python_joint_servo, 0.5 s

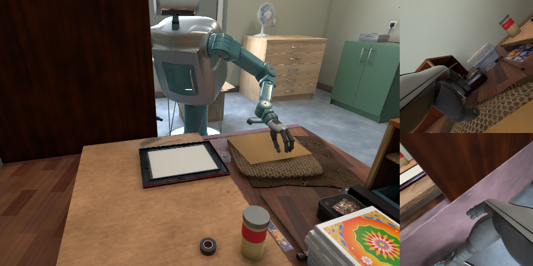R joints -14 36 -20 124 44 -31 45, 308 -102 31, -20 81 -54, 91 -4 -40, 96, tips 15 -12 123, 21 106 124, 4 106 125. L joints -31 35 31 114 149 37 -87, 376 620 110, 33 38 -86, -56 -66 -50, 41, tips 15 -19 124, 21 -75 125, 4 -76 125. Torso joints 14. Camera 1338 709 616, -80 -41 -44, -46 89 2
right.servo_j([-0.252, 0.629, -0.350, 2.156, 0.773, -0.537, 0.777])
right.gripper.move(0.096)
right.move_thumb(0.015, -0.012, 0.123)
right.move_index(0.021, 0.106, 0.124)
right.move_middle(0.004, 0.106, 0.125)
left.servo_j([-0.533, 0.605, 0.544, 1.993, 2.609, 0.645, -1.511])
left.gripper.move(0.041)
left.move_thumb(0.015, -0.019, 0.124)
left.move_index(0.021, -0.075, 0.125)
left.move_middle(0.004, -0.076, 0.125)
torso.move(0.014)

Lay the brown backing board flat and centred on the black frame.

left.servo_j([-0.468, 0.600, 0.547, 1.802, 2.531, 0.504, -1.441])
left.gripper.move(0.042)
left.move_middle(0.004, -0.075, 0.125)
